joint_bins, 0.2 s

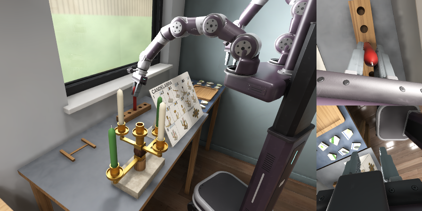R joints -15 -6 37 117 -1 32 95, 321 -121 320, 0 -1 -100, -98 -18 0, 40. L joints 21 63 21 54 -31 39 -88, 540 453 145, 1 34 -94, 100 0 0, 23. Torso joints 816. Base. Camera -378 935 582, 73 -52 -44, -57 -82 5

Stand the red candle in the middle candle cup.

128 128 128 128 128 128 128 109 134 98 137 152 126 124 126 0 128 128 128 128
